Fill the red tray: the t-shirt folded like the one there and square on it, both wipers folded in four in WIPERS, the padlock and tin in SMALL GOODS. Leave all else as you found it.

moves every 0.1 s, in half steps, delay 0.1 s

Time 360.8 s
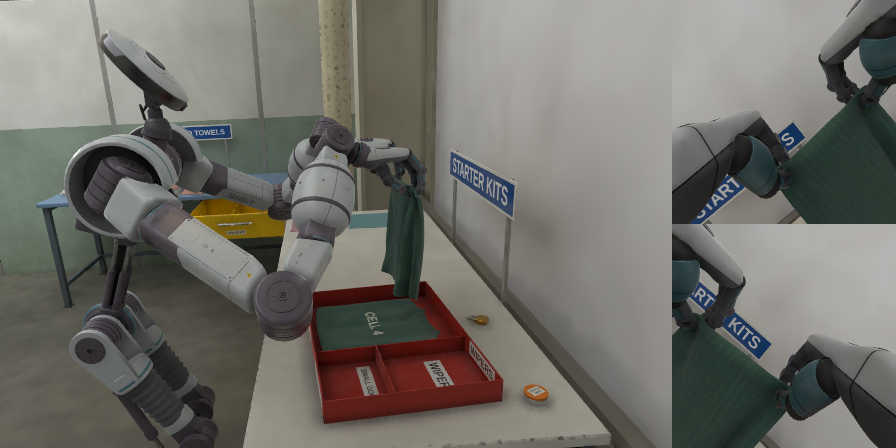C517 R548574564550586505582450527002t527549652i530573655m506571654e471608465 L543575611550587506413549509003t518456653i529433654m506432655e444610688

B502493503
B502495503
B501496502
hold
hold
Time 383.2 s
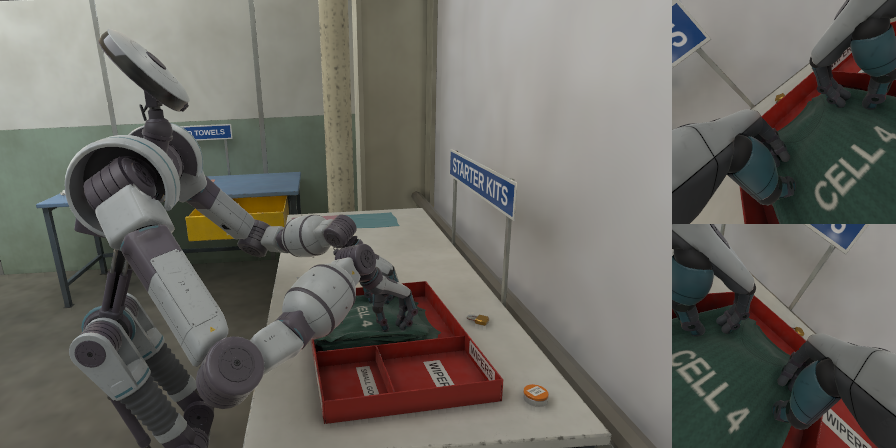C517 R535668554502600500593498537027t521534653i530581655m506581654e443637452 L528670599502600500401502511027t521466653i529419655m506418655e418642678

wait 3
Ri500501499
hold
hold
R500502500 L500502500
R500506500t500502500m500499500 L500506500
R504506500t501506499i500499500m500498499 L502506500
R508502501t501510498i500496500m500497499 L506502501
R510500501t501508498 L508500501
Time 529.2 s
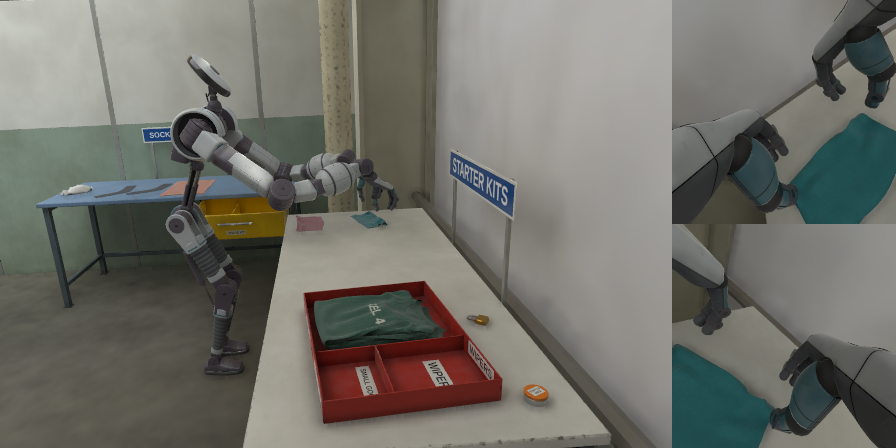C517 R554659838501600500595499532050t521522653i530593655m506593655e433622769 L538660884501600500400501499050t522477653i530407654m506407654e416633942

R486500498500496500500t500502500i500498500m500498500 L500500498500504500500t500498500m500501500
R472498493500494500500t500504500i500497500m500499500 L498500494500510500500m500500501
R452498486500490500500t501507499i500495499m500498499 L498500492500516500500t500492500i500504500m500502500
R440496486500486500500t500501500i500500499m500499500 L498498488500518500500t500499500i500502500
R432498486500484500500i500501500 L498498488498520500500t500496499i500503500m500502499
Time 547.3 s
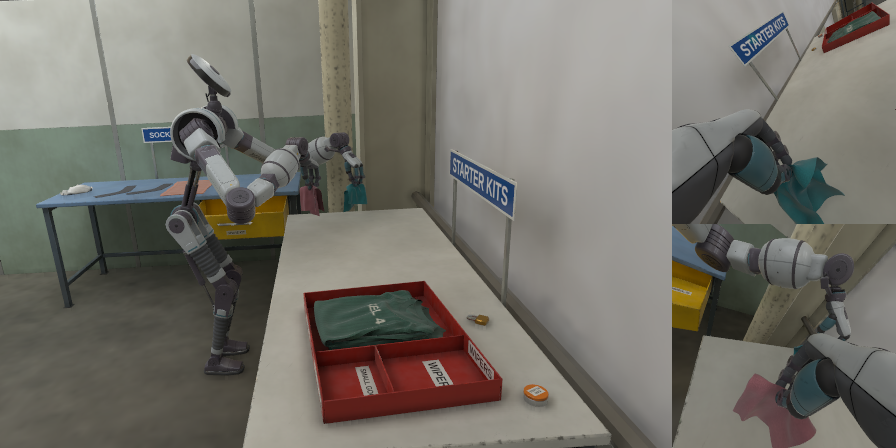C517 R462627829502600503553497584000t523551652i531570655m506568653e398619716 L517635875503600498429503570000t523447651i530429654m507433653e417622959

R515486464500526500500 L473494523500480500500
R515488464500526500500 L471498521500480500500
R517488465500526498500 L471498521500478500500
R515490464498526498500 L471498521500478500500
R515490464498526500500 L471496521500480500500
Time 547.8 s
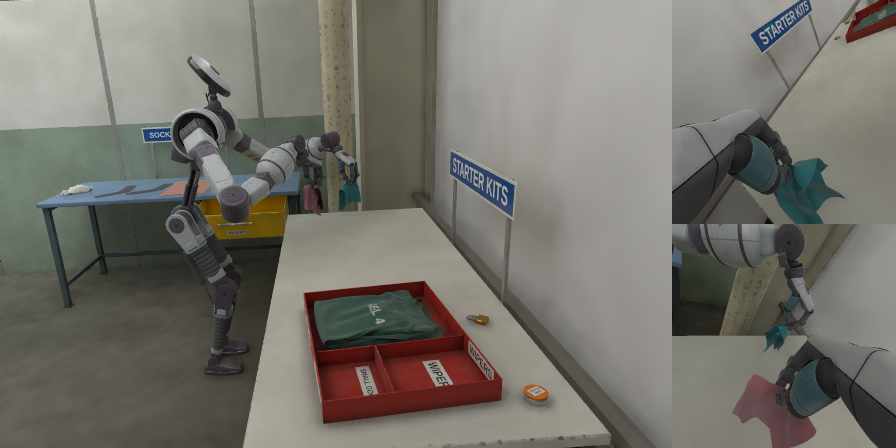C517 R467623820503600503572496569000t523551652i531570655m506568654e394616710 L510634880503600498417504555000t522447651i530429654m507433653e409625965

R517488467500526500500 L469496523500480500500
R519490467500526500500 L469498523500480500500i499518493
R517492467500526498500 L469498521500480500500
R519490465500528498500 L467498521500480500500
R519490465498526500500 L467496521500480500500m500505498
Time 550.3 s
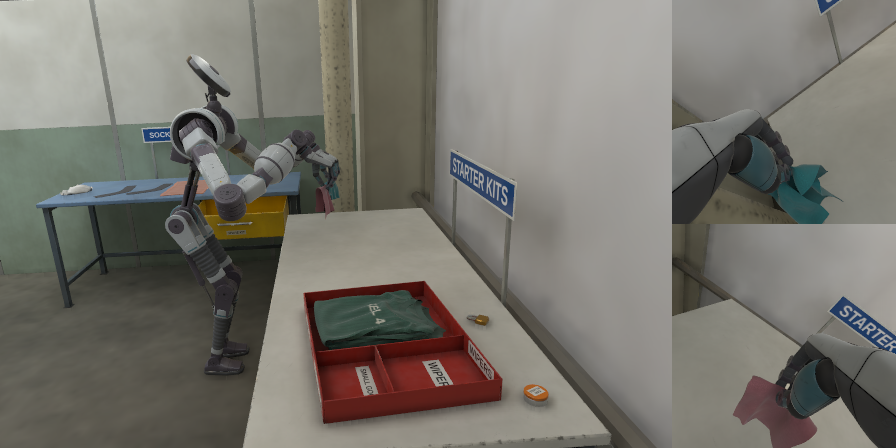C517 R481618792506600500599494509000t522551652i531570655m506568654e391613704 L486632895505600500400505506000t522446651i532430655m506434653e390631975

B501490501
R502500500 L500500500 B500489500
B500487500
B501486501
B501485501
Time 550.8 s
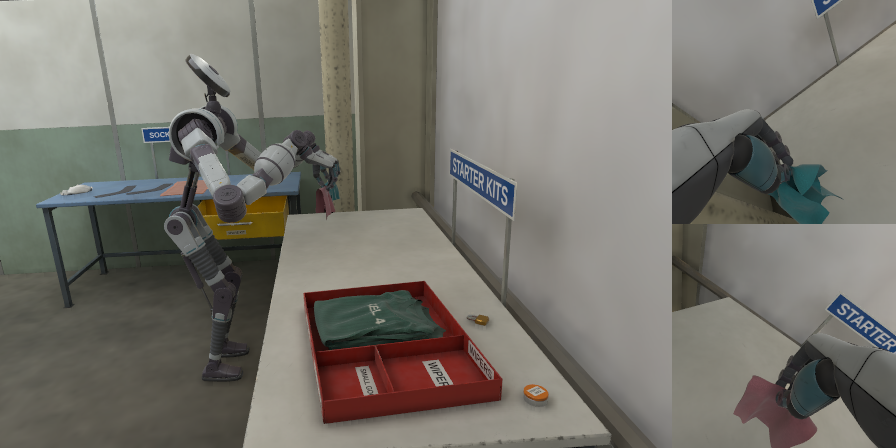C517 R482618787506600500599494509000t522551652i531570655m506568654e392613699 L486632889505600500400505505000t522446651i532430655m506434653e390631970

B500484501
B500483501
B501481501
B501480501
B501479501
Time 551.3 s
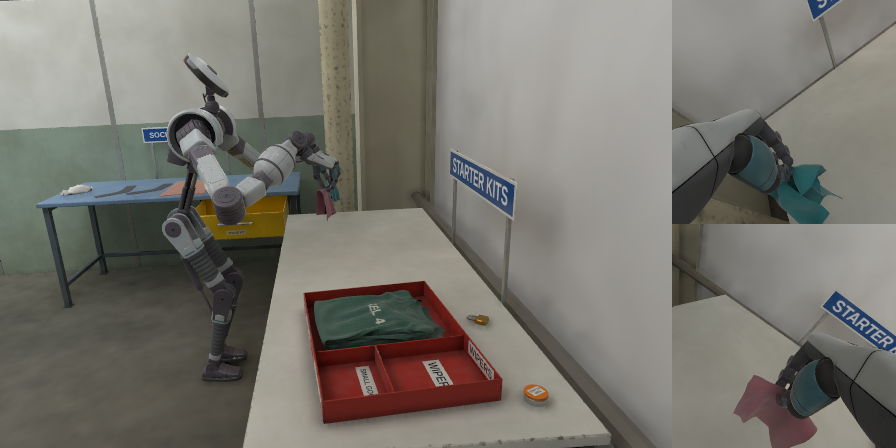C517 R483618778506600500599494510000t522551652i531570655m506568654e393613690 L486632881505600500400505505000t522446651i532430655m506434653e390631961

B501478501
B501476501
B501475501
B501474502
B501473502
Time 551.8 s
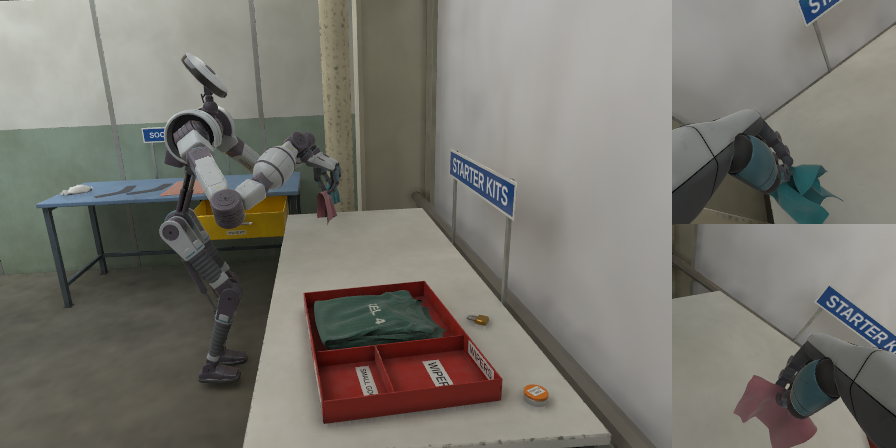C517 R484618767506600500599494510000t522551652i531570655m506568654e394613679 L487632869505600500400505505000t522446651i532430655m506434653e391631949

B501472502
B501472501
B501471501
B501469501
B501468502
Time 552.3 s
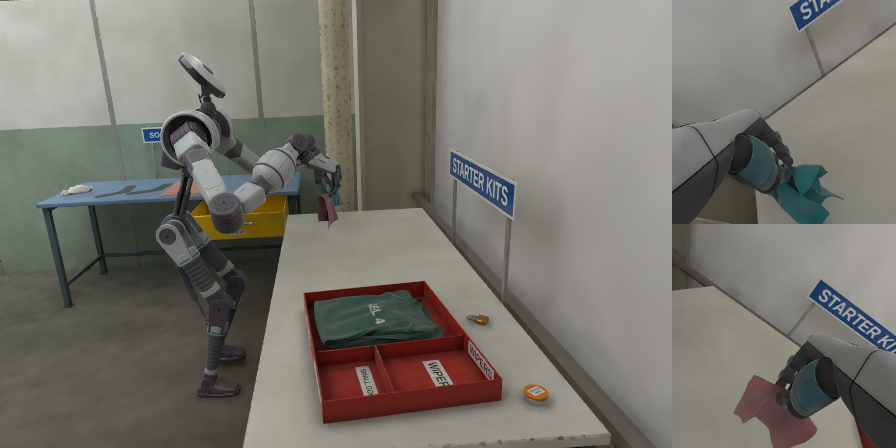C517 R486618753506600500599494511000t522551652i531570655m506568654e396613664 L488632855505600500400505504000t522446651i532430655m506434653e391631935

B501467502
B502467502
B502466502
B501465502
B501464502
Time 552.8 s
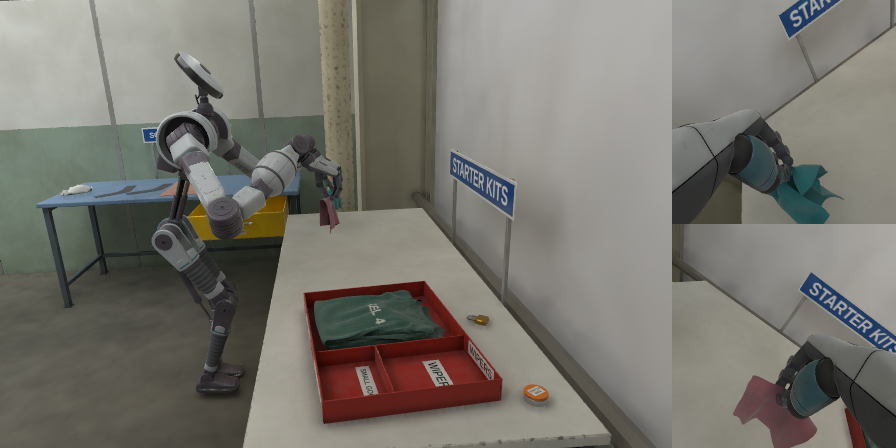C517 R488618736506600500599494511000t522551652i531570655m506568654e399613647 L489632838505600500400505503000t522446651i532430655m506434653e392631918

B501463502
B502463502
B502462502
B502462502
B501461502
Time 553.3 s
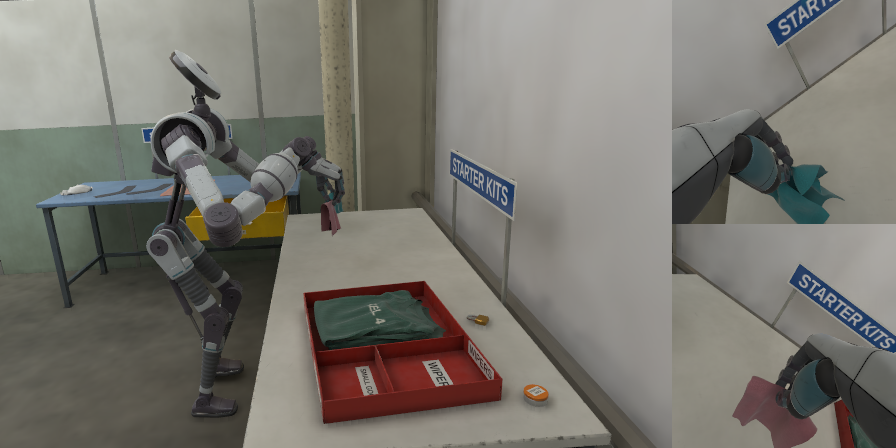C517 R490618717506600500599494512000t522551652i531570655m506568654e402613628 L491632820505600500400505502000t522446651i532430655m506434653e393631899

B501460502
B501460502
B502460502
B502459502
B502459502
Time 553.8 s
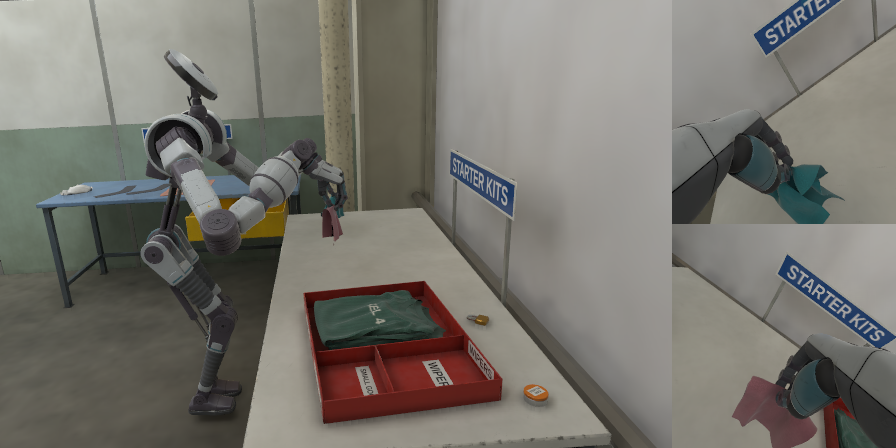C517 R492618699506600501599494513000t522551652i531570655m506568654e405613608 L492632802505600500400505502000t522446651i532430655m506434653e394631878

B501458502
B501458502
B502458503
B502458503
B502458502
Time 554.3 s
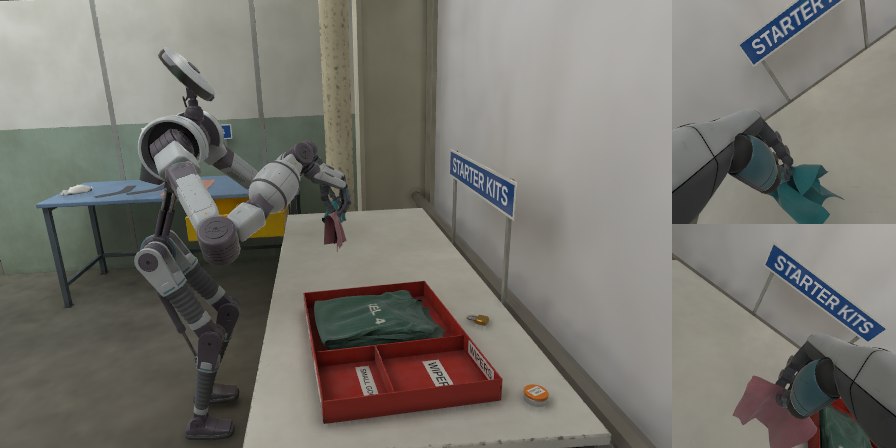C517 R495618677506600501599494514000t522551652i531570655m506568654e408613586 L494632779505600500400505501000t522446651i532430655m506434653e395631857

B502458502
B502457502
B501457502
B501457502
B502458503
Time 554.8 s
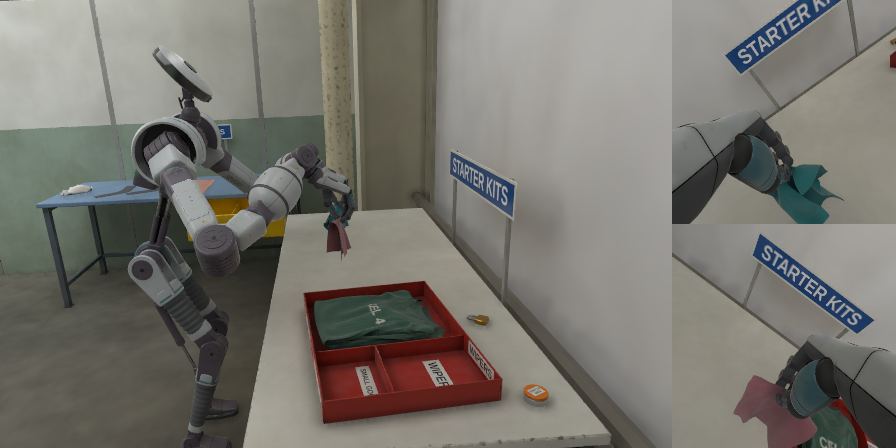C517 R498618655506600501599494514000t522551652i531570655m506568654e412613564 L497632758505600500400505500000t522446651i532430655m506434653e397631835

B502458503
B502458502
B501458502
B501458502
B502458502
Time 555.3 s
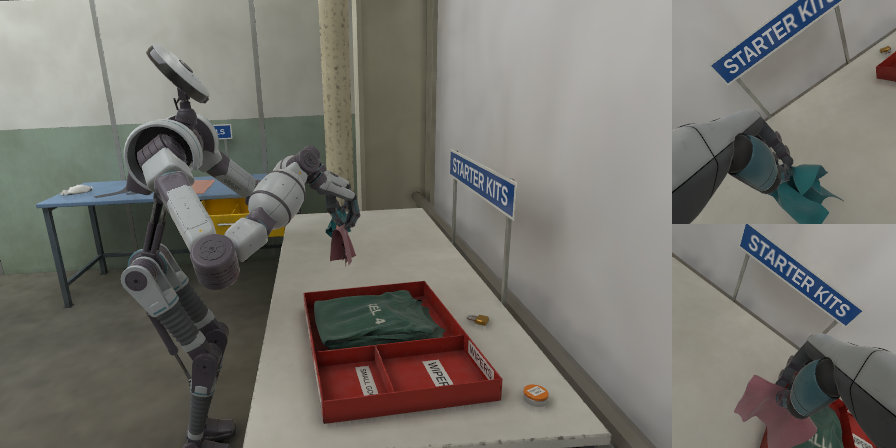C517 R501618637505600501599495515000t522551652i531570655m506568654e416613543 L499632739505600500400505499000t522446651i532430655m506434653e399631813

B502459502
B502459502
B501460502
B501460502
B502461503
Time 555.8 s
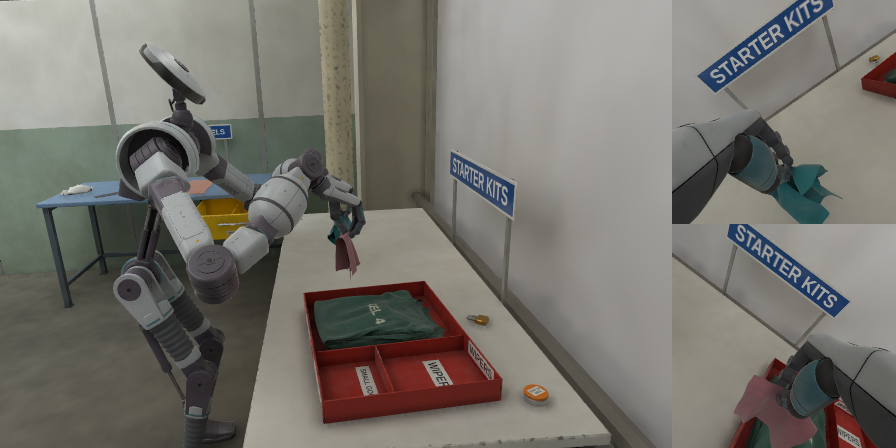C517 R505618614505600501599495516000t522551652i531570655m506568654e420613522 L502632717505600500400505498000t522446651i532430655m506434653e401631791

B502461503
B502462502
B501462502
B501463502
B501464502
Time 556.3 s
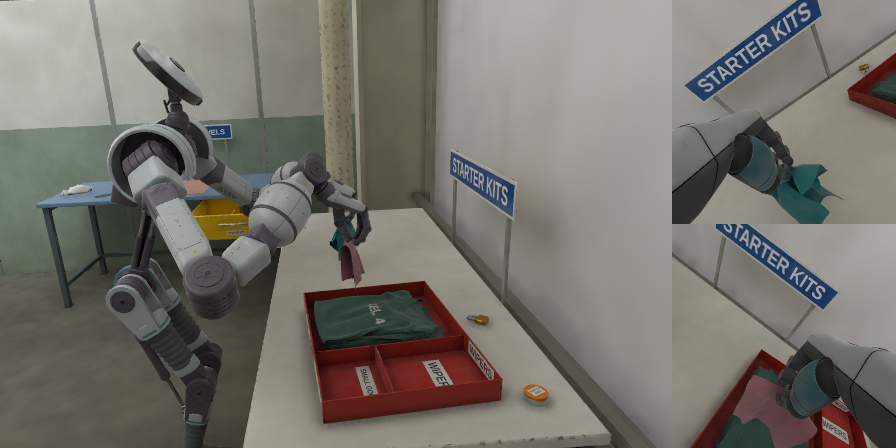C517 R508618595505600501598495517000t522551652i531570655m506568654e424613502 L504632698505600500400505498000t522446651i532430655m506434653e402631772

B501464501
B502465502
B502466502
B501467502
B501468501
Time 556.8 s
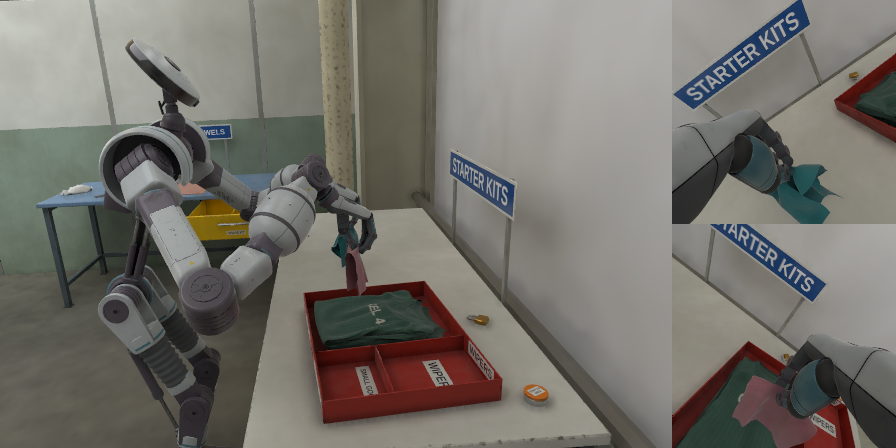C517 R511618578505600501598494518000t522551652i531570655m506568654e428613484 L507632680505600501400505497000t522446651i532430655m506434653e404631753

B501468502
B501469502
B501470502
B501472501
B501473501
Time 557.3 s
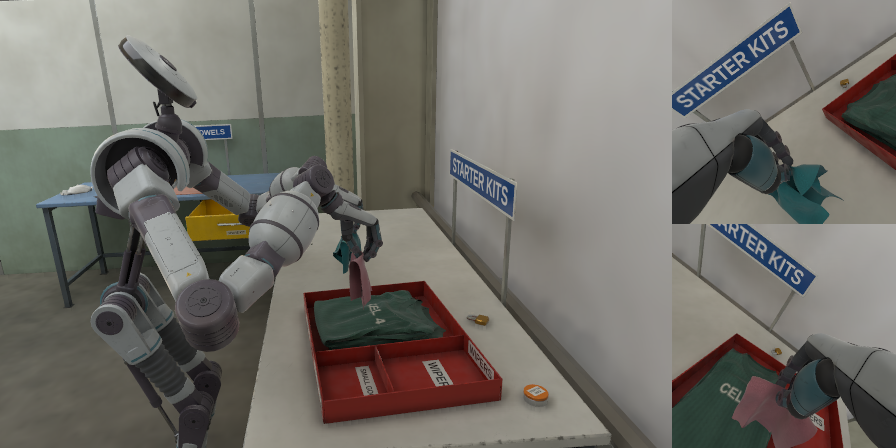C517 R514618562505600501598494518000t522551652i531570655m506568654e432613468 L509632665505600501400505496000t522446651i532430655m506434653e406631737

B501474501
B501474502
B501475502
B501477501
B501478501
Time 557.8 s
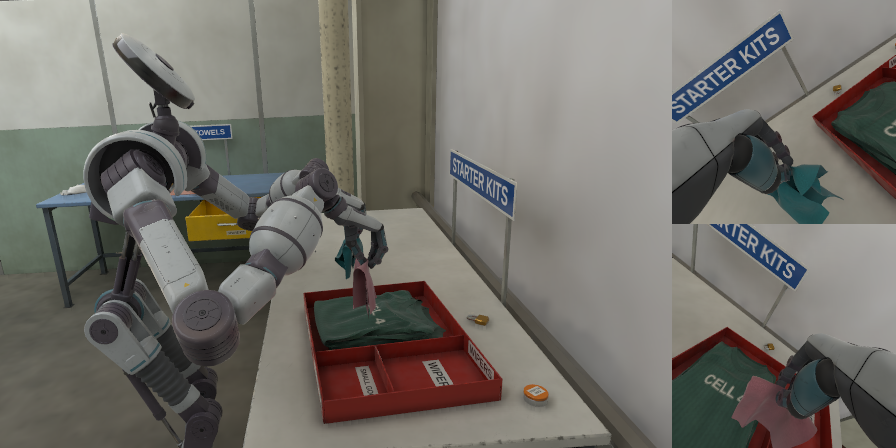C517 R516618550505600501598494519000t522551652i531570655m506568654e435613454 L510632652505600501400505496000t522446651i532430655m506434653e407631724

B501479501
B501480501
B501482501
B501483501
B500484501
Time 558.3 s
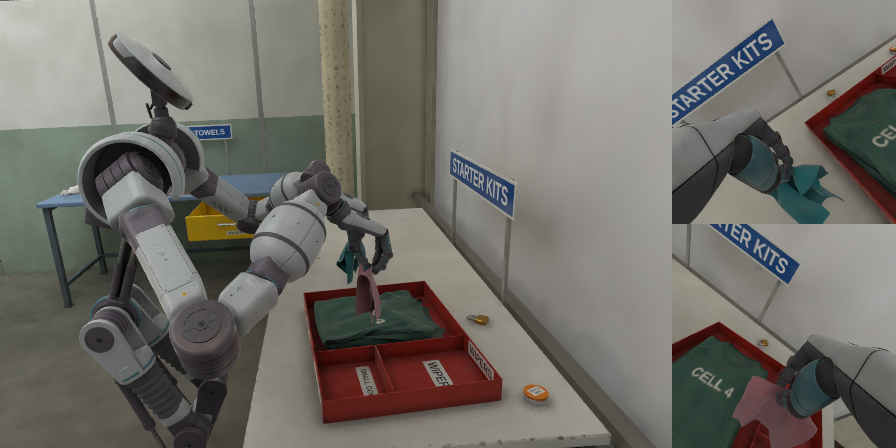C517 R519618540505600501598494519000t522551652i531570655m506568654e437613444 L512632642505600501400505495000t522446651i532430655m506434653e409631713

B500485501
B500487501
B501488500
B501489500
B501490501
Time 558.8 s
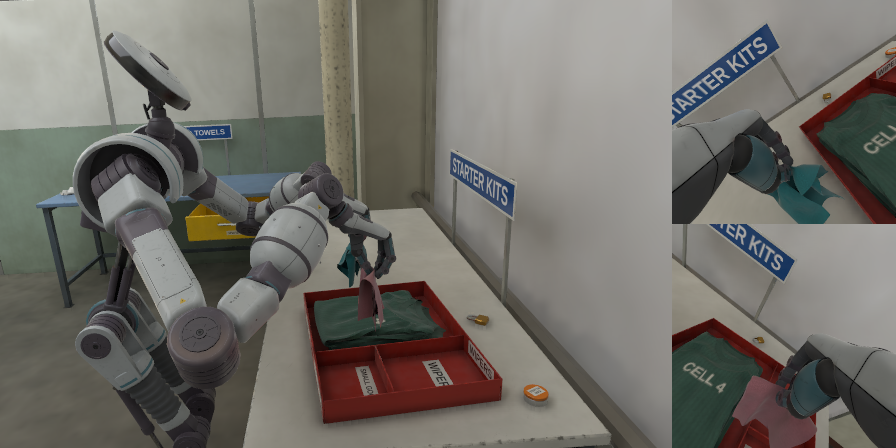C517 R520618533506600501598494519000t522551652i531570655m506568654e439613437 L513632636505600501400505495000t522446651i532430655m506434653e410631706

B500492501
B500493500
B500495500
B500496500
hold
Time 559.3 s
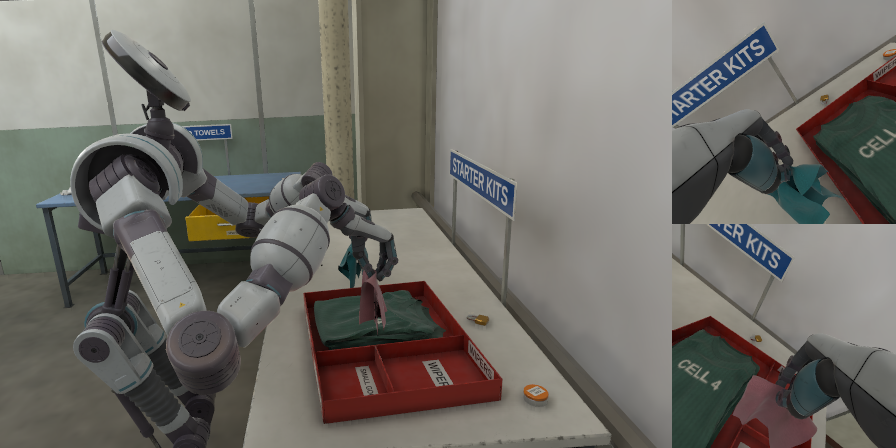C517 R520618530506600501598494519000t522551652i531570655m506568654e439613433 L514632632505600501400505495000t522446651i532430655m506434653e410631702

B500499500
hold
hold
hold
hold
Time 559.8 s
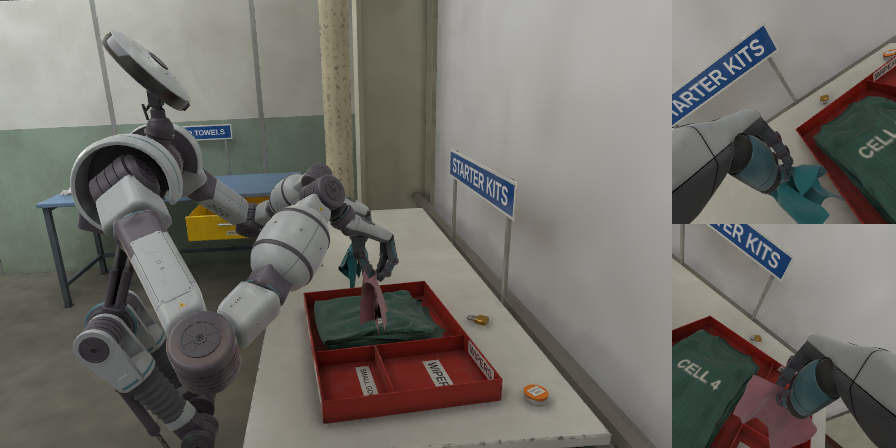C517 R520618530505600501598494519000t522551652i531570655m506568654e440613432 L514632632505600501400505495000t522446651i532430655m506434653e410631701

hold
hold
hold
hold
hold
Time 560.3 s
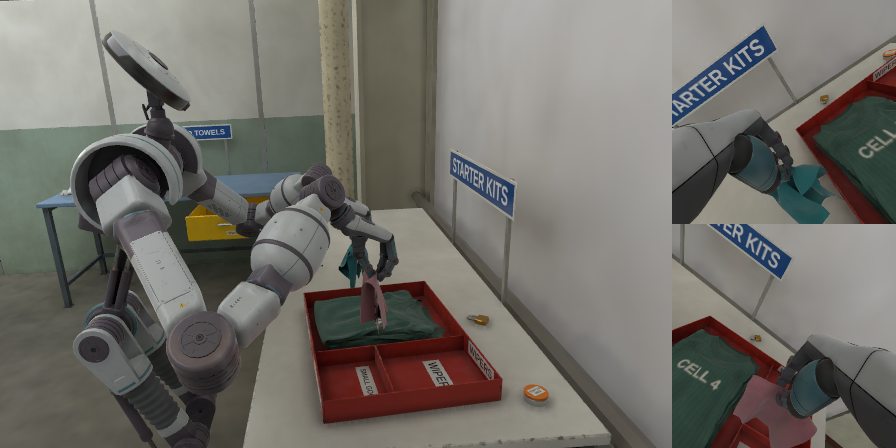C517 R521618529505600501598494519000t522551652i531570655m506568654e440613432 L514632632505600501400505495000t522446651i532430655m506434653e410631701

hold
hold
hold
hold
hold
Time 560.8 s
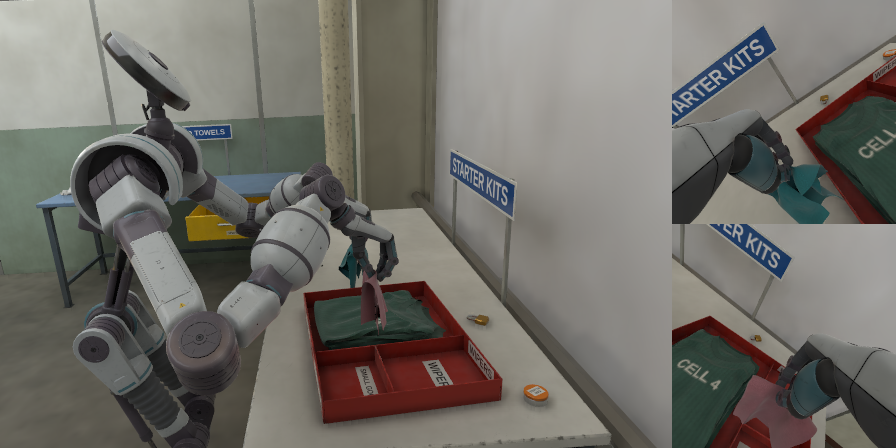C517 R521618529505600501598494519000t522551652i531570655m506568654e440613432 L514632632505600501400505495000t522446651i532430655m506434653e410631701

hold
hold
hold
hold
hold
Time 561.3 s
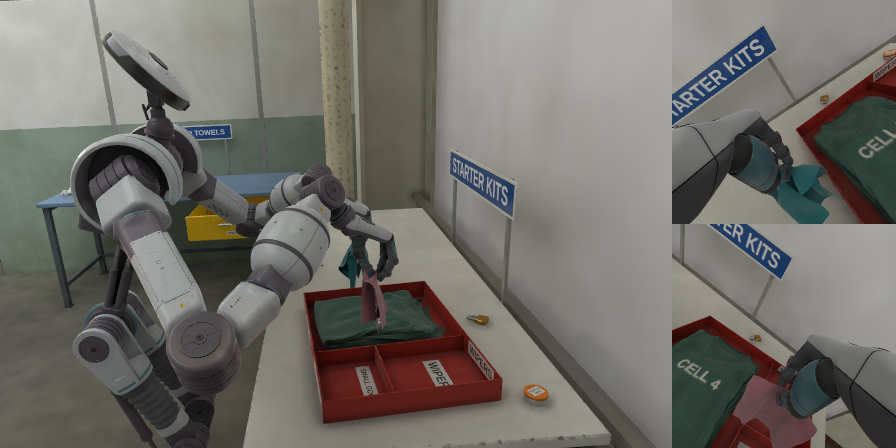C517 R521618529505600501598494519000t522551652i531570655m506568654e440613432 L514632632505600501400505495000t522446651i532430655m506434653e410631701

hold
hold
hold
R495500491 L491500505
R488500482500498500500 L478500511
R480502471 L465500519500502500500
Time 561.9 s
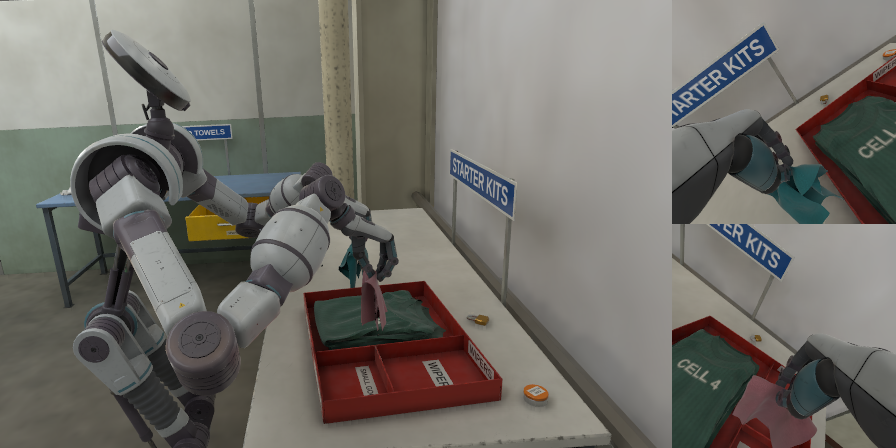C517 R520618529505600501598495519000t522551652i531570655m506568654e439612431 L513632632505600501400505495000t522446651i532430655m506434653e410631702

R477504462500498500500 L456500524
R475508458500496502500 L454500528
R475510458500496502500 L454502528500502502500
R480512457500496502500 L456504528
R481516459 L457504530
